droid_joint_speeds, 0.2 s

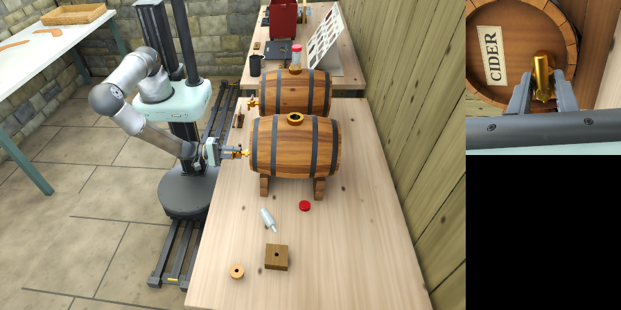R joints -3 77 29 125 110 68 57, 303 409 114, -1 100 0, 12 0 -99, 25. Torso joints 539. Base. Camera 1079 591 868, -70 -18 -69, -16 98 -10

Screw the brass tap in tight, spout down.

[0.00, 0.00, 0.02, 0.01, 0.02, -0.02, 0.19, 1.00, 0.000, 0.000, 0.000, 0.00]
